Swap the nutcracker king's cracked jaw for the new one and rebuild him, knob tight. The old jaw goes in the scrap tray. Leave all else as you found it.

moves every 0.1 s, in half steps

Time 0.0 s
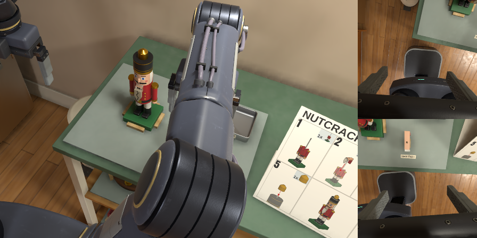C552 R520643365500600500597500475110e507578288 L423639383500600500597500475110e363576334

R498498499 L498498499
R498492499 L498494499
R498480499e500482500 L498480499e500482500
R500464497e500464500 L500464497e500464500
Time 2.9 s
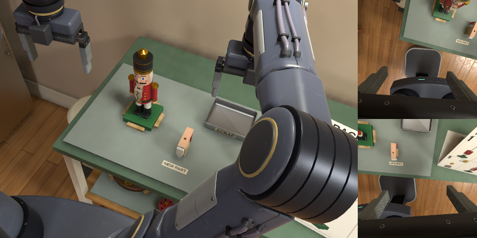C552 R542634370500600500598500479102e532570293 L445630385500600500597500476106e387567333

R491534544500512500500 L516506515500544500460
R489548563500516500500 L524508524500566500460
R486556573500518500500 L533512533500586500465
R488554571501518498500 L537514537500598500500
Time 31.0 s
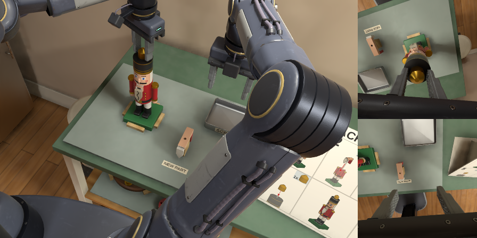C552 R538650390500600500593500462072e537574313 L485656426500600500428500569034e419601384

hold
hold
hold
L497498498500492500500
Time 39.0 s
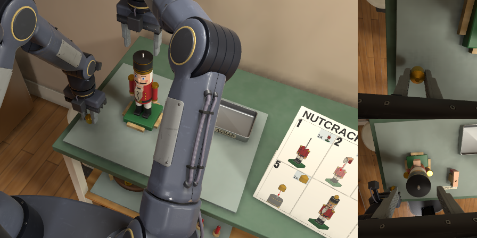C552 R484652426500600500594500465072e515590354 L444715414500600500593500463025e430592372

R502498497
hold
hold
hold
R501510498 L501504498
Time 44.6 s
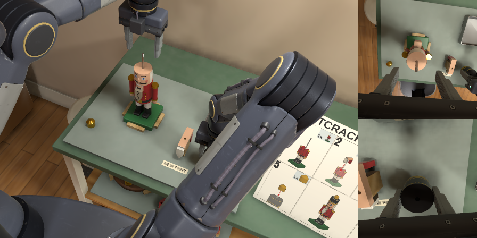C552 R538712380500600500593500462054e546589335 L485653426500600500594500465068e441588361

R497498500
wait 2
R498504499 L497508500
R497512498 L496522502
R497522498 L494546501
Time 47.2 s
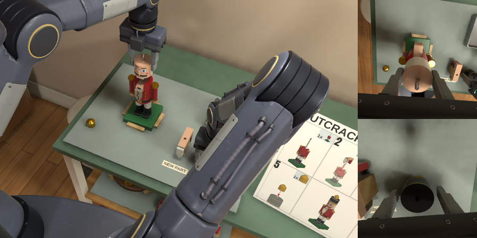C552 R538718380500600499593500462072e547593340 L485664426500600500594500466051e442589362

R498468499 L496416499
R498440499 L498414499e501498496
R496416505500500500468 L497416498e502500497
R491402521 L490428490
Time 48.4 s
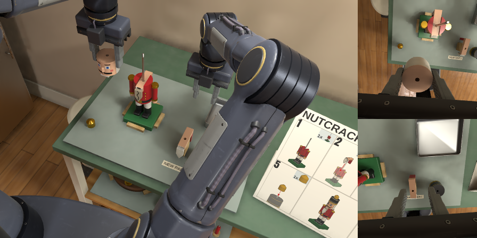C552 R527674408500600500593500464040e537585337 L464650406501600500594500466051e421571343

R446466592 L469600471
R432476584500498500500 L476606476
R415484571 L477606477
R401494552 L477598477e524512521
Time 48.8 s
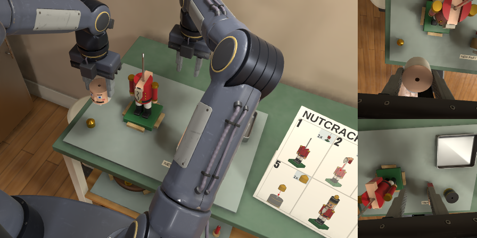C552 R514668426500600499594500465040e529592351 L458671401500600500594500466051e422572345

R395502538 L480588480e526514522
R398512530 L484564485e520514520
R409520526 L490540490
R432520519 L496516495
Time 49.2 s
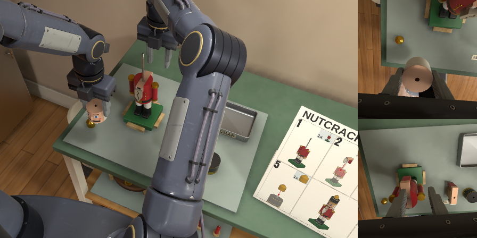C552 R494671433500600499594500465040e518597360 L455686398500600500594500466051e426574348

R459514511 L500504497
R482506504
hold
hold
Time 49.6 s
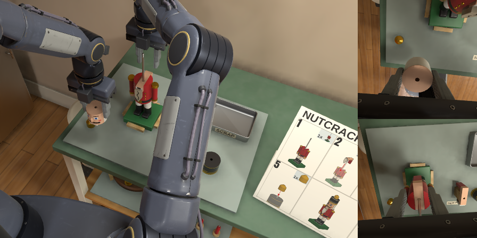C552 R488673435500600500594500465040e514599362 L455686398500600500594500466051e426574349

hold
hold
R501500498
L501498498
hold
R500498497
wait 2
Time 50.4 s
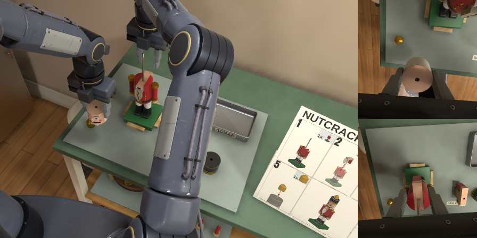C552 R489673435500600500594500465040e515599362 L455686398500600500594500466051e426574349

R500512497
R500526497
R500548497
R498558499
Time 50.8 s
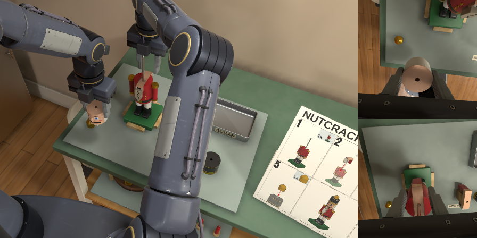C552 R489680435500600500594500465040e515601363 L455686398500600500594500466051e426574349

R500554497
R500538497
R500518497
hold
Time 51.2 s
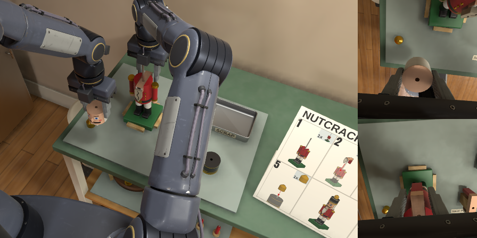C552 R488687435500600500594500465040e515603365 L455686398500600500594500466051e426574349

hold
R498498499502500501460
hold
hold
hold
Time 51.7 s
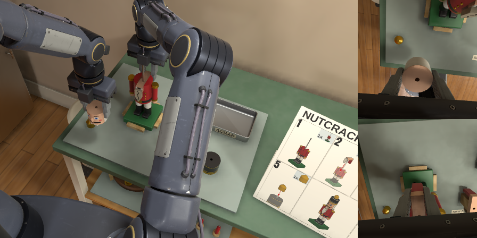C552 R488687435499600500594501465022e515603365 L455686398500600500594500466051e426574349

R501498498
hold
R500496497
R500486497
R500470497
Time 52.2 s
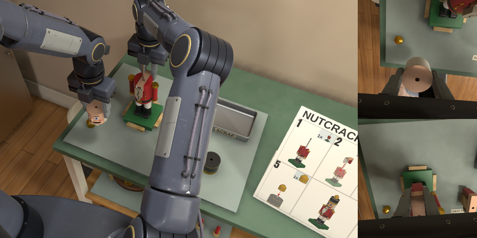C552 R489685435499600500594501465021e515603365 L455686398500600500594500466051e426574349

R500446497
R498426499
R500414497498498499500
R500412497e496486489
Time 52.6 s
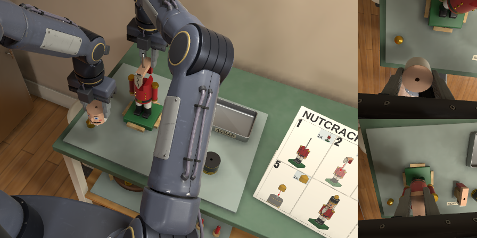C552 R488671435500600500594500466021e514599362 L455686398500600500594500466051e426574349

R500412497
R501416498
R502418497
R509426495
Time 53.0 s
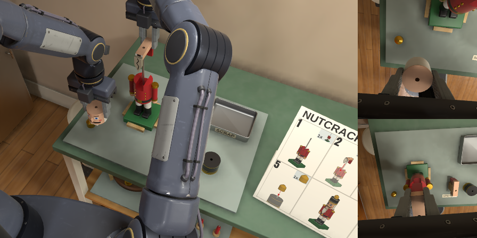C552 R489654435500600500594500466021e513596360 L455686398500600500594500466051e426574349

R530450488
R553474480
R579498473
R599510468
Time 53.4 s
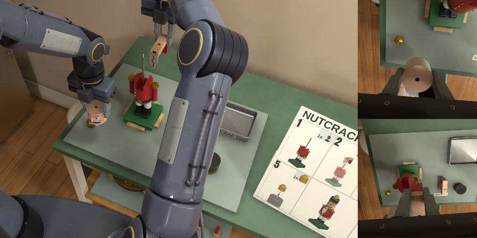C552 R501650431500600500594500466021e518592355 L455686398500600500594500466051e426574349

R602528470
R599546473
R589564480
R582574485
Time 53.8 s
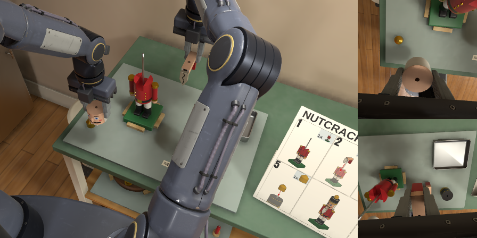C552 R521660426500600500594500466021e530590349 L455686398500600500594500466051e426574349

R576580490e546524500
R573584491
R575586492
R572584492
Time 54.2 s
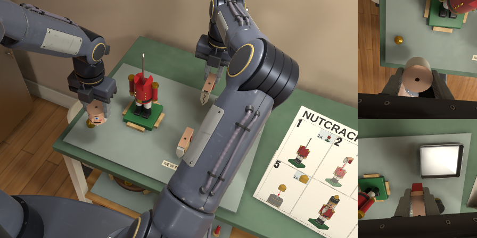C552 R537678425500600500594500466021e538595350 L455686398500600500594500466051e426574349

R567578491
R560570491
R545550494
R528530496
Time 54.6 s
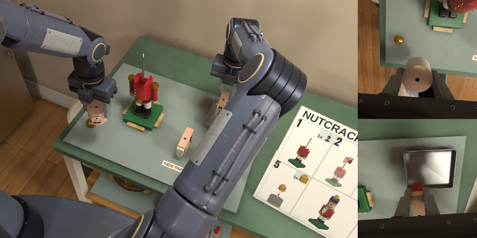C552 R548691424500600500594500466021e544602351 L456686398500600500594500466051e426574349

R512512497
hold
hold
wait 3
R496498499
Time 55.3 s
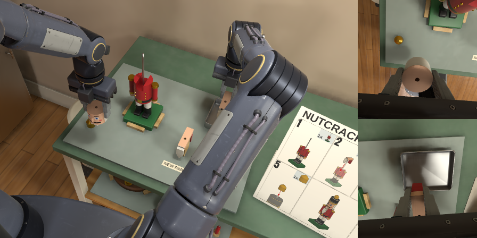C552 R549692424500600500594500466021e545603351 L455686398500600500594500466051e426574349

hold
hold
hold
R502504504
R507512513
